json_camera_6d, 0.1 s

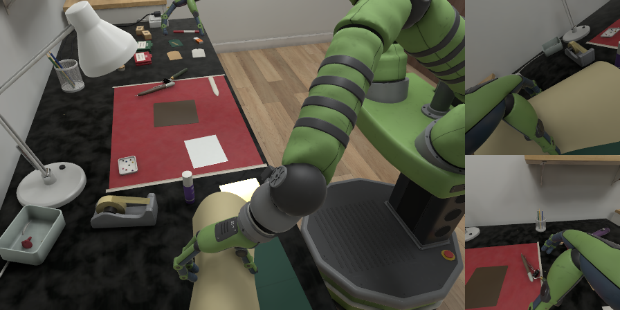R -178 -447 1255, -7 98 18, -99 -9 12, 118, tips 15 -28 141, 23 110 144, 6 110 144. L -17 210 632, 0 75 66, 100 -5 6, 94, tips 15 15 145, 23 -92 144, 6 -95 144. Camera 661, 0 -76 -65
{"right": {"position": [-0.178, -0.447, 1.255], "rotation": [-0.134, 0.172, -0.976, -0.988, -0.095, 0.119], "gripper": 0.118, "thumb": [0.015, -0.028, 0.141], "index": [0.023, 0.110, 0.144], "middle": [0.006, 0.110, 0.144]}, "left": {"position": [-0.017, 0.210, 0.632], "rotation": [-0.077, -0.663, 0.745, 0.997, -0.052, 0.057], "gripper": 0.094, "thumb": [0.015, 0.015, 0.145], "index": [0.023, -0.092, 0.144], "middle": [0.006, -0.095, 0.144]}}

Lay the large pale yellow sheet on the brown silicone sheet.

{"right": {"position": [-0.178, -0.447, 1.255], "rotation": [-0.134, 0.172, -0.976, -0.988, -0.095, 0.119], "gripper": 0.118, "thumb": [0.015, -0.028, 0.141], "index": [0.023, 0.110, 0.144], "middle": [0.006, 0.110, 0.144]}, "left": {"position": [-0.012, 0.164, 0.600], "rotation": [-0.103, -0.721, 0.685, 0.995, -0.069, 0.076], "gripper": 0.092, "thumb": [0.015, 0.014, 0.145], "index": [0.023, -0.091, 0.144], "middle": [0.006, -0.096, 0.144]}}
